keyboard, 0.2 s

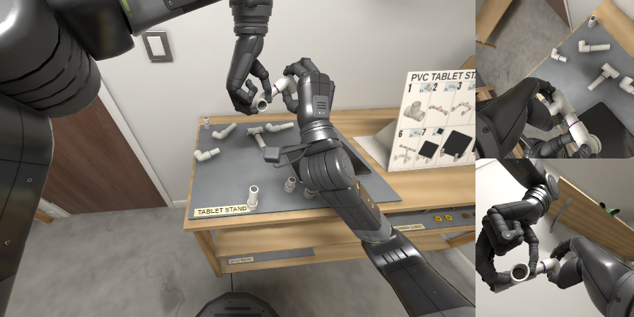R 118 141 391, -21 14 97, 12 -98 16, 27, tips 13 29 124, 23 70 125, 6 71 126, -10 43 56, -22 42 51. L 54 176 364, 59 81 -1, 80 -59 8, 29, tips 15 -27 123, 24 -78 126, 6 -65 124, -10 -43 56, -22 -41 51. Base. Head 0 35. Camera 409, 0 71 71, 100 0 0

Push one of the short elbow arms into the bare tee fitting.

R> d2 r1 x15 thumb 1 1 -1 L> a2 f1 s1 x15 thumb -1 2 0
